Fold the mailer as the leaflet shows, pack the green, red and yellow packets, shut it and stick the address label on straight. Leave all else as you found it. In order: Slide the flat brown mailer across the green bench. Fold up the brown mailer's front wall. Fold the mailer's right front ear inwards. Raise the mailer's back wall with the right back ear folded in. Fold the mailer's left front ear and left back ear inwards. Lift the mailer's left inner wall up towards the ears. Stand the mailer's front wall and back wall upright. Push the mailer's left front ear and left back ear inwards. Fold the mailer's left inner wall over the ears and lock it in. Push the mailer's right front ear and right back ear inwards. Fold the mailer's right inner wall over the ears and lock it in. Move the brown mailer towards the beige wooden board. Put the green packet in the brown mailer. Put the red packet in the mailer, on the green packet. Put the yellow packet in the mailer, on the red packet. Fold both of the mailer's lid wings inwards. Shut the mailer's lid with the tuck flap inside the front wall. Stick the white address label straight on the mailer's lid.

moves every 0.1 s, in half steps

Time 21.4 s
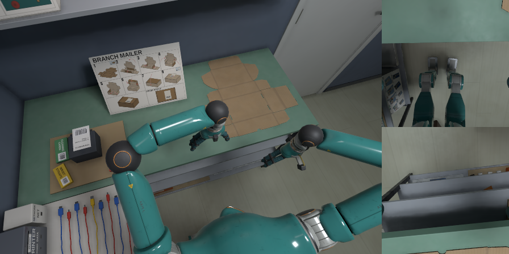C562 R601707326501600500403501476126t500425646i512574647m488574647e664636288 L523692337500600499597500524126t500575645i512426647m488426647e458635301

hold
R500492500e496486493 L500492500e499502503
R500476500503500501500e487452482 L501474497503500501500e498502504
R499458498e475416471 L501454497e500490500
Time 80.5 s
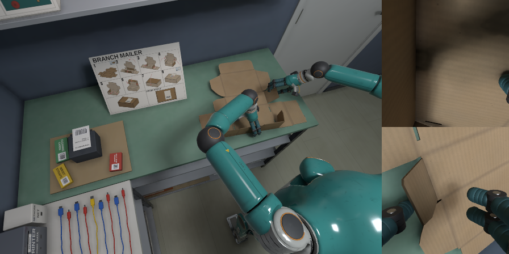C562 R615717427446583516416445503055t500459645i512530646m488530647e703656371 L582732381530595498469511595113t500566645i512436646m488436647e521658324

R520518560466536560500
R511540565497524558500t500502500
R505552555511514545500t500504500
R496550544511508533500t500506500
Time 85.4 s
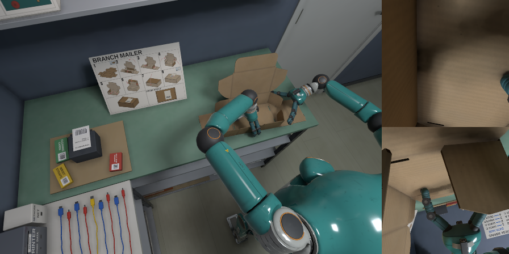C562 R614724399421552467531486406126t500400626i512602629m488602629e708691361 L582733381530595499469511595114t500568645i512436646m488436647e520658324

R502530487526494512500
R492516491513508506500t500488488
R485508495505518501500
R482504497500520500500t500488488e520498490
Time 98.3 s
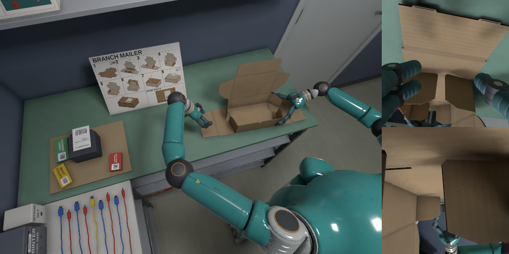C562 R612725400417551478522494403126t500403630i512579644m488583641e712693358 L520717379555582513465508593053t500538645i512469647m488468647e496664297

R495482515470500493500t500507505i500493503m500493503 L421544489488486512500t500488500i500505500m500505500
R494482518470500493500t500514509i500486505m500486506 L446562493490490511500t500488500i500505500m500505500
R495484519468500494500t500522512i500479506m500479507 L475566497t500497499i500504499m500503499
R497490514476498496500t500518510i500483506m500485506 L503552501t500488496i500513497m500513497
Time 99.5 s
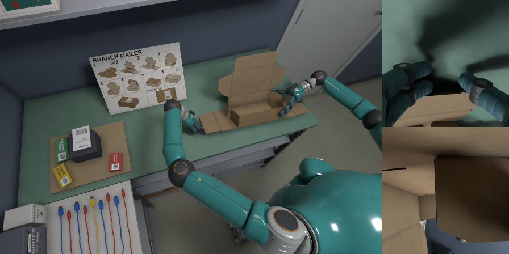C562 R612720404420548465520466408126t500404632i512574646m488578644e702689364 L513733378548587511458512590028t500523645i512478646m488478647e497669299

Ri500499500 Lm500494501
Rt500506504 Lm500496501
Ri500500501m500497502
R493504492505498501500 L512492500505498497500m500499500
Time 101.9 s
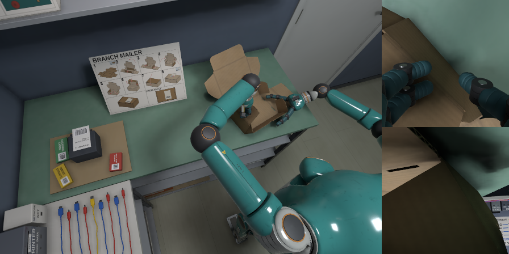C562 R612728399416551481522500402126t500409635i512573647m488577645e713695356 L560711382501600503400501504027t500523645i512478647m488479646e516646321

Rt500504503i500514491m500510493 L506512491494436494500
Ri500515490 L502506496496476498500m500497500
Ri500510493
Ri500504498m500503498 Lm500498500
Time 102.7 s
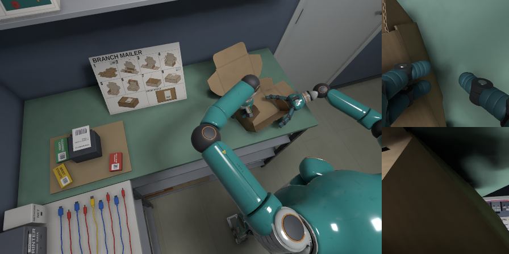C562 R612728399416551481522500402126t500413638i512587639m488586639e713694356 L561712381503600500403503476028t500523645i512478647m488477646e516647321

hold
Lm500499501
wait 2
Lm500501500
L498500501 B500499501
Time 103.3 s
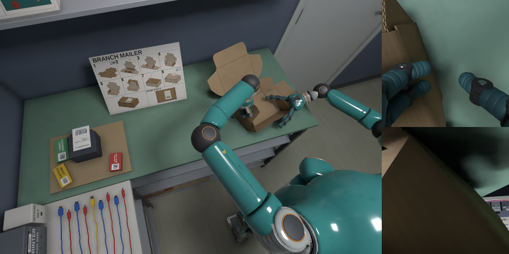C562 R612728398416551481522500402126t500413638i512587639m488586639e714694356 L561712381503600500403503476028t500523645i512478647m488477647e516647321

R499500498 B501497502
R500500496500502500500 L499500498500502500500 B501496504
R500500496 B501495505
R499500494500502500500 L497500499500502500500 B501493506
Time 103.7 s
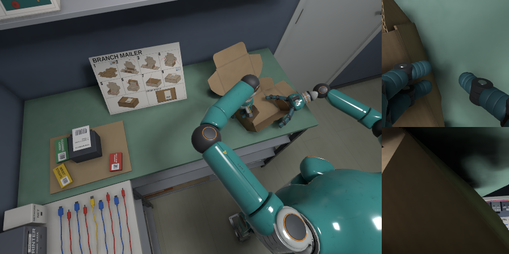C562 R612728398416551481522500402126t500413638i512587639m488586639e715694357 L561712381503600501403503476028t500523645i512478647m488479647e516647320

R499500494500504500500 L496500498500504500500m500499500 B502492506
R500502493500504500500 L497500499 B502491507
R498502492500504500500 L497502499500504500500 B502490509
R497500490500504500500 L493502497m500498499 B502489510
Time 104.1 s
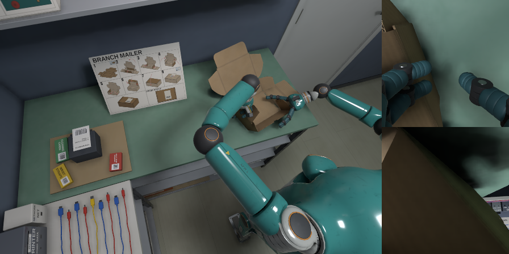C562 R612728399416551482522500402126t500413638i512587639m488586639e718695360 L561712381503600501403503476028t500523645i512478647m488479647e518647319

R497500488500504500500 L495500496500504500500 B503488511
R497500488500504500500 L495500496500504500500 B503487511
R497500488500504500500 L495500499500504500500m500499500 B503486512
R497500488500504500500 L493500497500506500500 B503485512
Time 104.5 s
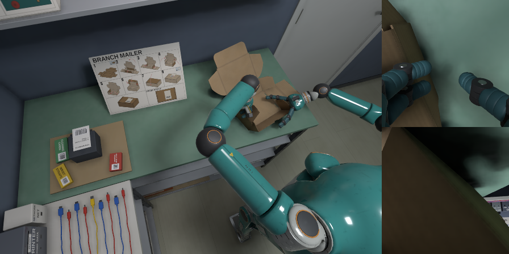C562 R612728398416551481522500402126t500413638i512587639m488586639e722695365 L561712381504600501403504476028t500523645i512478647m488477646e520647318

R496500486500506500500 L493500497500506500500 B503485513
R496500486500506500500 L493502497500506500500 B503484513
R496502486500506500500 L492502495500506500500m500500501 B503484514
R496502486500506500500 L492500495498506501500 B504484514
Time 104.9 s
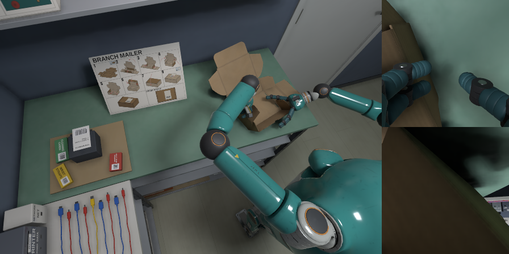C562 R612728398416551482522500402126t500413638i512587639m488586639e726695371 L561713381504600501403504476028t500523645i512478647m488477646e523647316

R496500486500506500500e511492498 L493500497498506501500 B504483514
R496498486500506500500e510490501 L493500497500506500500 B504483514
R496500486500504500500 L493500497500504500500 B503483515
R498500485500504500500 L493500497500504500500 B503484515
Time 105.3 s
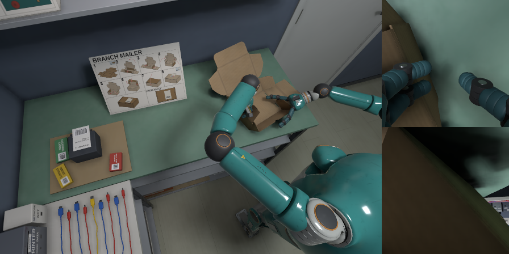C562 R612728398416551481522500402126t500413638i512587639m488586639e730693379 L562713382504600501403504476028t500523645i512478647m488478647e527647314

R496500486500506500500 L492500495500506500500 B503484514
R496500486500506500500 L492500495500506500500 B504485513
R496500486500506500500 L493500497500506500500 B504485513
R496500489500506500500 L495500499 B503485512
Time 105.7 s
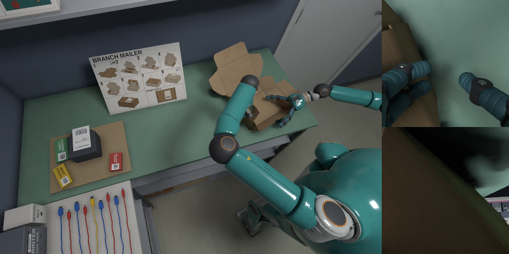C562 R612728399416551482522500402126t500413638i512587639m488586639e733693387 L561712381504600501403504476028t500523645i512478647m488478647e530647313

R496500489 L493500497500504500500m500501500 B503486512
R497500488500504500500 L495500496501506502500 B503487511
R497500488500504500500 L495500496 B502488511
R497500490500504500500 L496502498498504501500 B502489510
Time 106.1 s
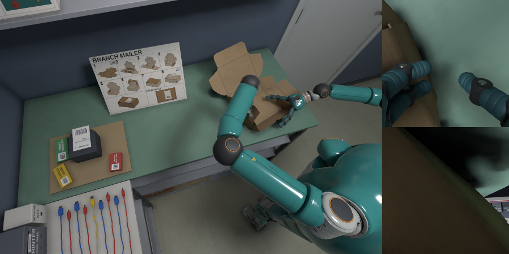C562 R612728398416551481522500402126t500413638i512587639m488586639e734692393 L561713382503600501403503476028t500523645i512478647m488478647e533647311

R499500491500504500500 L496500498 B502490509
R498500492 L496500498500504500500m500499500 B502491507
R499502494499502498500 L496500498 B502492507
R498500492500502500500 L497500499500502500500 B502493506
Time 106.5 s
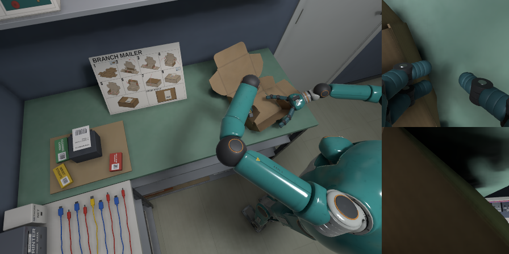C562 R612728399416551481522500402126t500413638i512587639m488586639e735692398 L562713381503600501403503476028t500523645i512478647m488478647e535647311

R499500494500502500500 L497500499 B501494505
R498500497500502500500 L499500498500502500500 B500496503
L499500498 B500498502
hold
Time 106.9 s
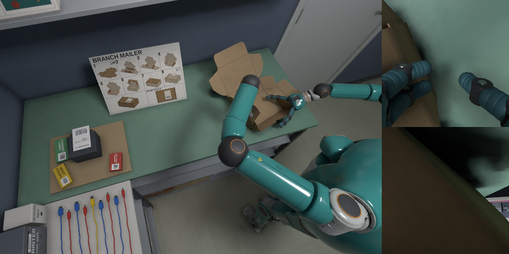C562 R612728398416551481522500402126t500413638i512587639m488586639e736692400 L562712381503600501403503476028t500523645i512478647m488478647e536647310

Lm500499499
hold
hold
R503498501t500501501i500497502m500499501 L466498467505464490500t500502500i500498500m500497500
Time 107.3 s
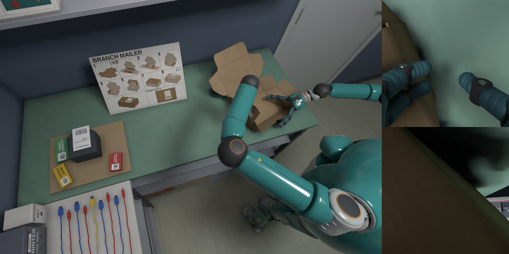C562 R612728398416551481522500402126t500413638i512587639m488586639e735692400 L561713381503600501403503476028t500523645i512478647m488478646e536647310

R511494503t500510506i500488507m500491506 L427494434509436480500t500511500i500490500m500488500
R533478504t500512507i500487507m500489507 L406484426510464482500t500519500i500482500m500480500
R559462509t500511506i500487505m500488506 L409470443510512489500t500524500i500476499m500476500
R583444518t500508503i500489502m500488503 L430452465509546499500t500526500i500473499m500474500e489480446
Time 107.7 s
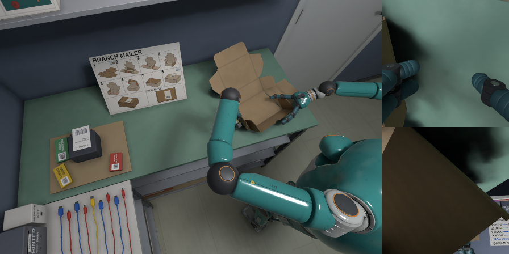C562 R619723400416551482522500402126t500423644i512575645m488577645e742687399 L545709368514599510411517457063t500541646i512462647m488460646e527647289

R587430525497502499500t500507501i500489501m500489501 L460440484508564505500t500527500i500472500m500475500e498474478
R555436544480512494500i500487501m500487501 L522440513507568508500t500527500i500476501m500474500e508476516
R518456564461522486500t500505500i500487500m500487500 L579452534506566506500t500524496i500475495m500474495e514484550
R499464580452530482500t500509500i500488500m500487500 L607460545506566506500t500525488i500474488m500474488e520488565
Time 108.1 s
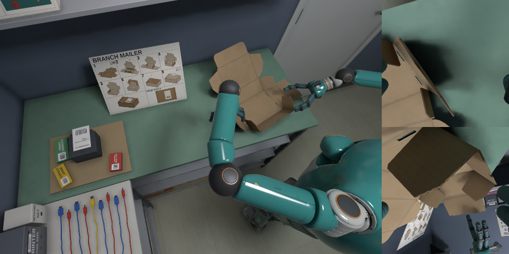C562 R631710409417553482512486402112t500431645i512559647m488561647e751676398 L548697370515599509401514504126t500575645i512428647m488427646e529642291

R497470584451532481500t500510500i500488500m500488500 L608470540506566506500t500518489e524492567
R498472585452534482500t500510500i500488500m500487500 L605482530506566506500e527494563
R498480585454534481500t500509500i500488500m500487500 L599498524505566504500
R494490587455534483500t500509500i500488500m500488500 L587508525505564504500
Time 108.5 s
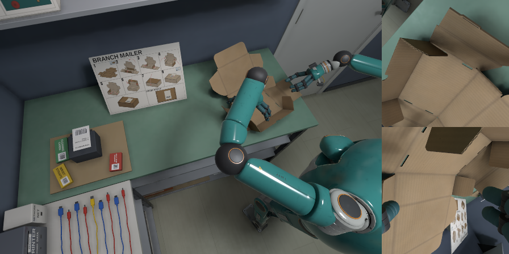C562 R631705427420558482485452414084t500443646i512544647m488545646e744672403 L570693377514599506415509552126t500592635i512410636m488410636e534642305

R489498591456536482500t500509500i500488500m500488500 L580512529507562503500
R481510589455538480500t500510500i500490500m500489500 L581516538505554501500
R476518584456538482500t500510500i500495500m500495500 L584522543503540501500
R472530578457538484500t500510500i500496500m500496500e421498524 L587542548503520501500e552518567
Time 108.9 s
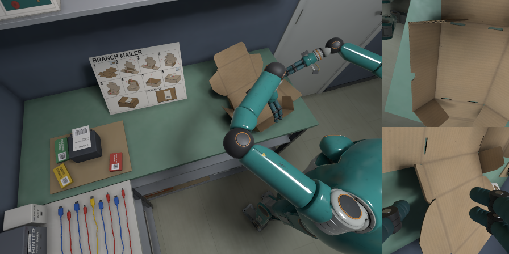C562 R627706447424562483457431443061t500455646i512533647m488533646e730672409 L588696385514599503441506581126t500593634i512409636m488409635e542645318

R468538571459538483500t500510500i500498500e417498522 L583566548503506501500e552526562
R462542558458538481500t500501500m500499500e414502517 L560592534e539544545
R463546543461536482500t500508499i500492499m500492499e420506511 L531606516e519558524
R473526525478524490500t500504500i500499500m500499500e451502504 L510570505e507540508
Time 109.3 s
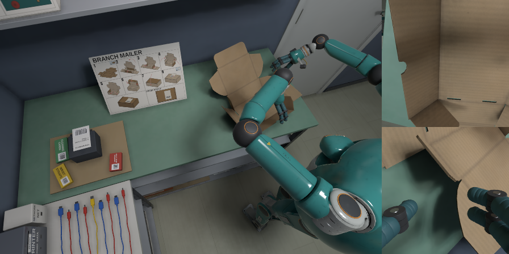C562 R620715459427566483436425480050t500463646i512529646m488530646e711672413 L601715392514599503444505583126t500593634i512409636m488409635e550654329

R491508508493510497500t500505500i500501500 L501524502
Rt500503500 L500502500
Rt500502500
hold
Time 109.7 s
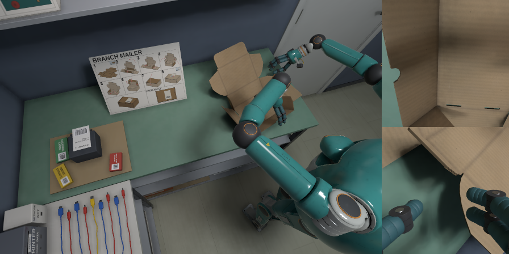C562 R619716460427567484435426486045t500468646i512530646m488530646e709672413 L601718392514599504444505583126t500593634i512409636m488409635e551656329

hold
R498500501 L498498501
hold
hold
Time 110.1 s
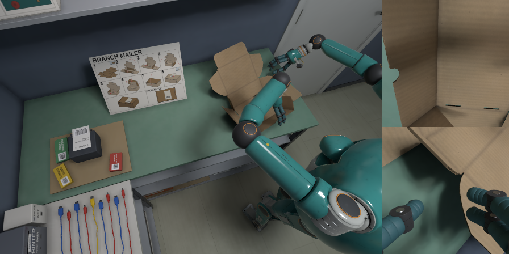C562 R618716460427567484435426485045t500468646i512530646m488530646e709672413 L601718392514599504444505582126t500593634i512409636m488409635e551655329

hold
R477522488508486514500 L507530489497500499500
R452540475517474527500 L515562482496500498500
R442546465518472529500 L512576486
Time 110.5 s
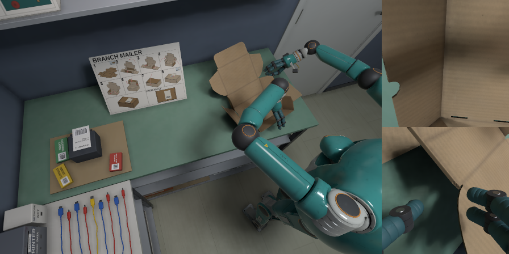C562 R612722457422559479447420472045t500468646i512530646m488530646e705678411 L603726390515599502444507582126t500593634i512409636m488409635e551659328

R442528465515474526500 L504566495
R443518464509484515500 L502556499
R445510463 L500544500
R447502466 L498524501
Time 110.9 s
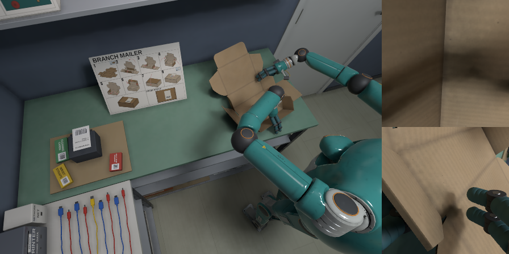C562 R599725449419553475458417463045t500468646i512530646m488530646e698684409 L603736390515599503444506582126t500593634i512409636m488409635e552666328

R454502470 L500512500t500499500
R470502481e490498499
Re499494503 Lt500498501
Lt500497502
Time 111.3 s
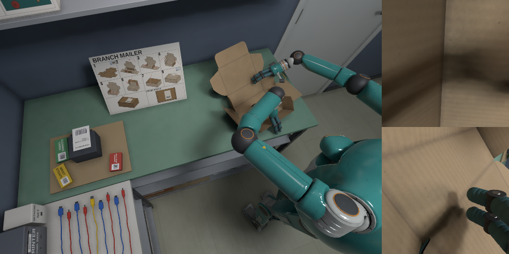C562 R594725445419553475458417463045t500468646i512530646m488530646e695684408 L603737390514599504444505582126t500594633i512409635m488409635e552667328

Lt500498501
Lt500495503i500504502m500503502
hold
L497502502i500504502
L494496506493500497500
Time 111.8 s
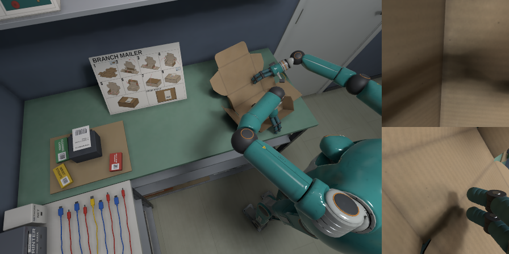C562 R594725445419553475457417463045t500468646i512530646m488530646e695684409 L603737390514599504444505582126t500593633i512411636m488411637e552667328

R502496496508488505500 L490492511
R508488486525470515500 L488490512495500496500
R513484478533460520500 L488490512495500496500i500501501e503490505
R515486479532464518500 L488490512495500496500t500499501
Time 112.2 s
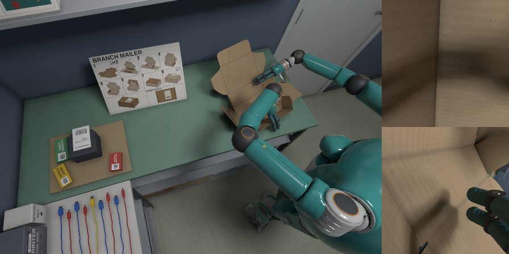C562 R596723442420550468473421445045t500468646i512530646m488530646e695685408 L601735392516599501444508582126t500589635i512412637m488412637e552665329

R516488481529470517500 L489494513495500496500
R516492481526472517500 L492500514496500498500t500499501m500501501
R517496482525472518500 L491504512496500498500i500502502
R517498482525472518500 L491504512496500498500t500499501i500503502m500502501
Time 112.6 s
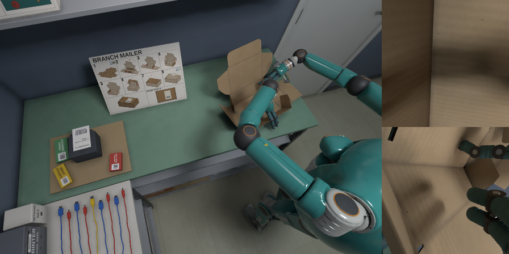C562 R600721438422548460497433426046t500467646i512530646m488530646e698687408 L599734395518598499444512582126t500588636i512411637m488412637e554665331

R517498482525472518500 L491504512496500498500t500499501
R516500484525472518500t500503499 L491506512t500498501m500502501
R517502485523472519500t500505499 L492508510
R518504484524472521500t500506499 Li500504503
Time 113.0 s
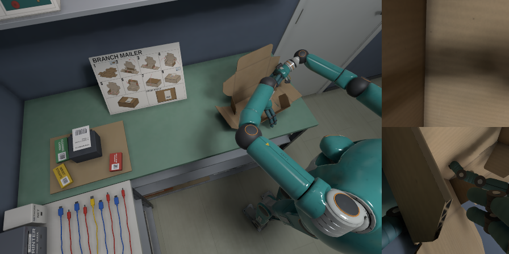C562 R603721435424545453522449417049t500464646i512530646m488530646e698688407 L598734397519598498444513582126t500587637i512411636m488414638e555666332

R514506489518480515500t500507499
R508504493509490506500t500508499
hold
Rt500509498
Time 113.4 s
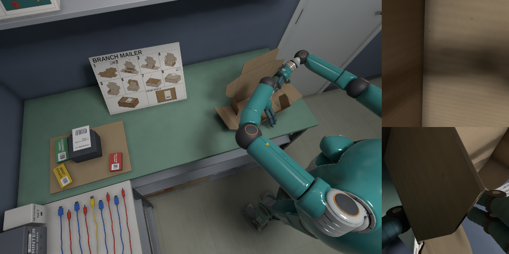C562 R605722433426544450533459415049t500465646i512530646m488530646e698689407 L598734397519598497444513582126t500587637i512410636m488414639e555666332

R499500498497500499500t500510498
hold
Rt500510498
R504496495499502498500t500500499i500510500m500510500e518494503 L495510503
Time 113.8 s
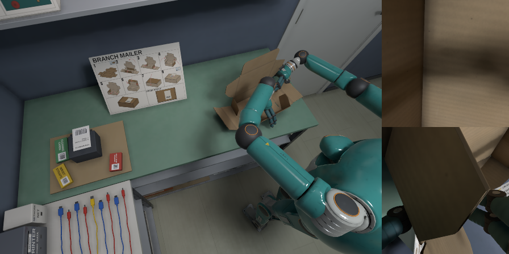C562 R605722433426544449533458415047t500466645i512530646m488530646e698689407 L598734397519598497445513582126t500587637i512410636m488414639e555666332

R512492493503506498500t500489500i500518500m500519500 L492510507
R516488488505504497500t500478500i500525500m500525500 L492510510
R518490484502498496500t500469499i500527500m500527500 L493512511
R516490484501492495500t500463495i500526500m500526500 L491512512
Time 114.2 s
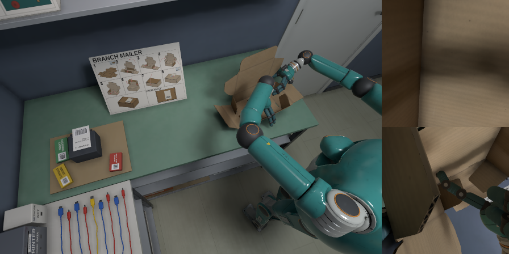C562 R608720431426546452532461414096t500442646i512555647m488555647e706689408 L597734399519598497445513582126t500587637i512409635m488414639e557666333

R515490482503488493500t500468490i500525495m500525495 L491512512
R515492482505486492500t500474486i500526488m500526488 L493512511
R511496479504488495500t500476479i500528484m500528484
R505500478504488500500t500480480i500523486m500523486
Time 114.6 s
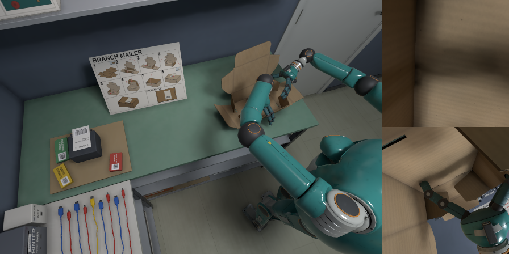C562 R612718426433551447538462416126t500403630i512588638m488588638e708687408 L596733400520598496444514582126t500587637i512408635m488414639e558666334

R503504477507490503500t500486484i500514491m500514491
R499504479505492504500
R496504481503494505500
R493504485502494503500t500489488
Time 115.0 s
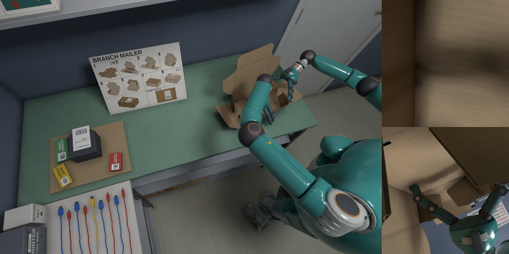C562 R612719423434552446542466416126t500400626i512602629m488602629e710688408 L596734400520598496444514582126t500587637i512408635m488414639e558666334

Rt500488488
hold
hold
R509512499506482506500t500488488 L498516501
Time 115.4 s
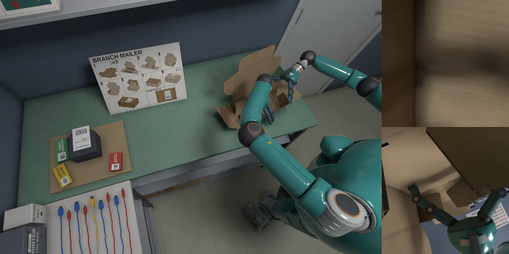C562 R612719422434552446543467416126t500399626i512602629m488602629e710688408 L596734400520598496444514582126t500587637i512408635m488414639e558666334

R521520504513470513500
R521526504519472519500t500488488 L499518503
R514528501520480521500
R507528500521490520500
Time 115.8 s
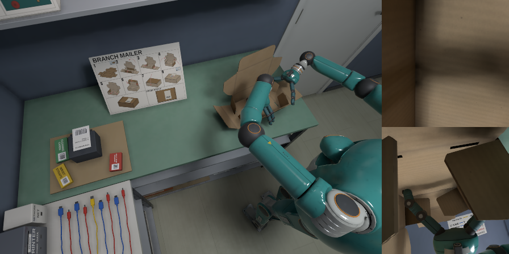C562 R617723423437552442560484421126t500397625i512602629m488602629e709690407 L596734400520598497444514582126t500588637i512408634m488414639e558666334

R499528498520498518500e524516490
R491520496514506512500e527514491
R485510495509514506500
R482506494504518502500
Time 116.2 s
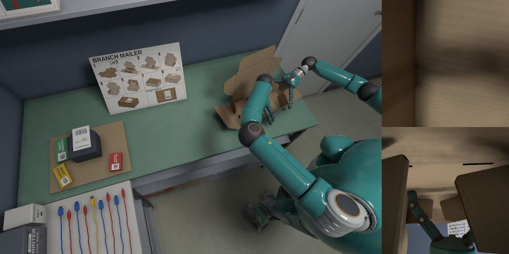C562 R616727423430552451557499418126t500397625i512602629m488602629e715694405 L596734400520598496444514582126t500588637i512408634m488414639e558666334

R481504495501516502500t500491489
R485502498500510500500
Rt500490489m500497502 L498516501500500500500
Rm500496503
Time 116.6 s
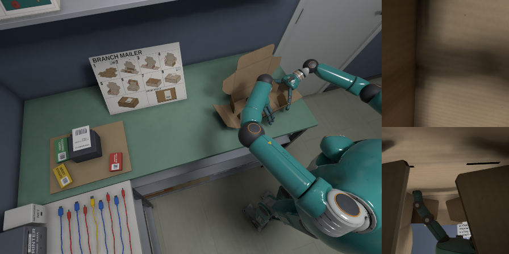C562 R614727422427552456552500414126t500398625i512602629m488604627e717695404 L596734401519598497444514582126t500589636i512408635m488414639e558666334

hold
hold
R490494499500506500500t500499499i500496503 L502518499
R491488501t500510509i500488507m500500501 L500520500
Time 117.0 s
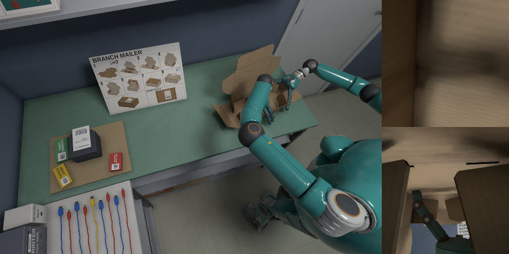C562 R614727422426551456551500414126t500398625i512601629m488602629e718695404 L595734401519598497444513582126t500589636i512409636m488415639e558666334

R492484502500506500500t500504503i500498502m500497503
R490484503
R489492502t500501501i500502499m500492506
R490506499t500502502m500492506
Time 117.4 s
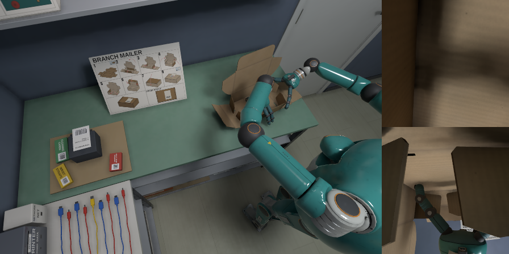C562 R613724423425551458549499413126t500400627i512598632m488602629e718694404 L595734401518598498443512581126t500589636i512413638m488415639e558666333

R492516498 L502516499
R492522498t500504503m500494504
R493522500
hold
